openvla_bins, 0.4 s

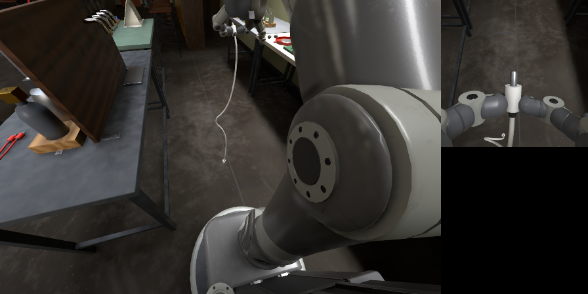R 48 -392 504, -14 -9 99, 98 -15 12, 10, tips 0 -20 158, 30 94 176, 0 14 160, -30 99 175. Base. Camera 1237, 0 -64 -77

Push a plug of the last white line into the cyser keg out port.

128 108 104 128 128 128 0 128 128 128 128 128 128 128 128 128 128 128 128 128 128 128
